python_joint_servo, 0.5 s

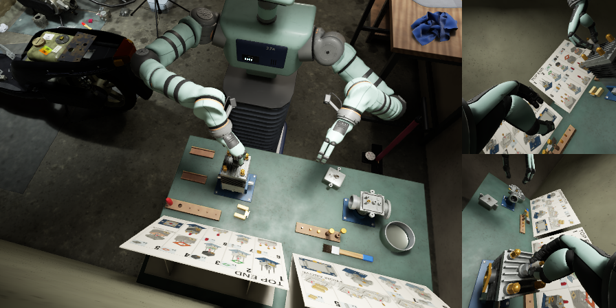R joints 106 45 -68 88 112 -75 36, 568 10 221, 0 -1 -100, 61 80 -1, 4, tips 13 29 104, 20 46 105, 5 46 105. L joints 39 64 7 132 85 -93 61, 508 259 242, 41 -13 -90, -86 26 -43, 37, tips 12 -14 105, 17 -64 105, 4 -64 106. Torso joints 181. Base. Camera 933 93 969, -45 -12 -89, -24 97 -1
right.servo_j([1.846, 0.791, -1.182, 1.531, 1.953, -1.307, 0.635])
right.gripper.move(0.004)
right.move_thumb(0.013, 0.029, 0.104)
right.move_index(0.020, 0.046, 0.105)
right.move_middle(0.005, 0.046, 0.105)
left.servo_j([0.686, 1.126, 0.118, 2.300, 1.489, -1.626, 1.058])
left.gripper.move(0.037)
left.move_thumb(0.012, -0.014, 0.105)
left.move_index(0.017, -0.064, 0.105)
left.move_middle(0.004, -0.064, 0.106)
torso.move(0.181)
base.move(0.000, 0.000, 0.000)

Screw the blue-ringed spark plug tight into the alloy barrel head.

right.servo_j([2.201, 0.640, -1.593, 1.545, 1.907, -1.664, 2.081])
right.gripper.move(0.000)
right.move_thumb(0.014, 0.045, 0.098)
right.move_index(0.018, 0.036, 0.103)
right.move_middle(0.005, 0.038, 0.102)
left.servo_j([0.687, 1.124, 0.116, 2.297, 1.488, -1.625, 1.057])
left.move_middle(0.004, -0.064, 0.105)
